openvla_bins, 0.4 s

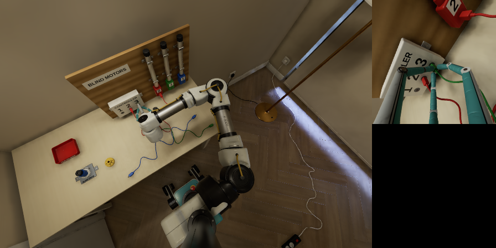R -289 -105 931, -45 -51 73, 26 71 65, 12, tips 0 -6 197, 13 9 200, -15 7 199. Camera 915, 0 -36 -93

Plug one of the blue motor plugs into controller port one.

141 164 86 128 117 95 79 128 106 130 140 134 128 116 136 128
